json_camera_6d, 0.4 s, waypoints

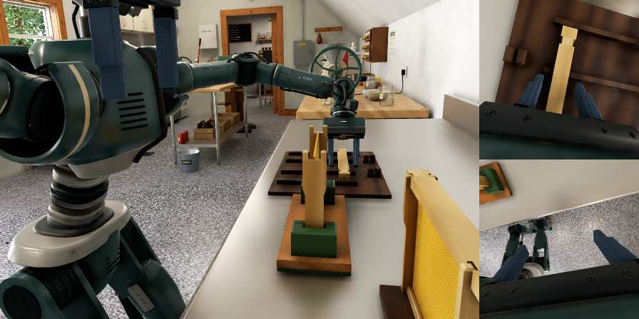R -94 -79 401, 4 97 25, -22 26 -94, 110. L 278 7 1077, -7 96 -25, -98 -1 22, 52. Base. Camera 1224, -4 -97 -25
{"right": {"position": [-0.094, -0.079, 0.401], "rotation": [0.975, 0.019, -0.222, -0.219, 0.256, -0.942], "gripper": 0.110}, "left": {"position": [0.278, 0.007, 1.077], "rotation": [-0.206, -0.262, -0.943, -0.976, -0.011, 0.217], "gripper": 0.052}, "base": [0.000, 0.000, 0.000]}

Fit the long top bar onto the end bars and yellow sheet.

{"right": {"position": [-0.094, -0.079, 0.401], "rotation": [0.975, 0.019, -0.222, -0.220, 0.256, -0.941], "gripper": 0.110}, "left": {"position": [0.278, 0.013, 1.079], "rotation": [-0.206, -0.262, -0.943, -0.976, -0.010, 0.216], "gripper": 0.052}, "base": [0.000, 0.000, 0.000]}
